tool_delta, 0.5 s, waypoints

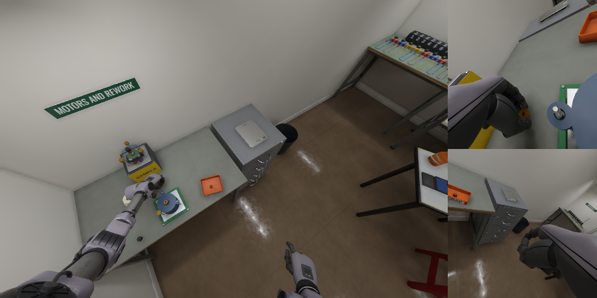R 261 773 -77, 0 100 -1, 31 0 95, 0, tips 32 78 94, 26 110 121, 5 41 64, -11 37 59, -27 36 54. L -403 987 305, 0 100 -1, -26 -1 -97, 17, tips 15 -32 124, 22 -64 125, 5 -64 126, -12 -41 58, -27 -39 53. Base. Camera 1019, 0 87 50, 100 0 0

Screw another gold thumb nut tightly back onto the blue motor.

R500500500i500500500m500500500r500500500l500500500 L503501446500500443485t502479492i499510498m500512495r500498498l500499498
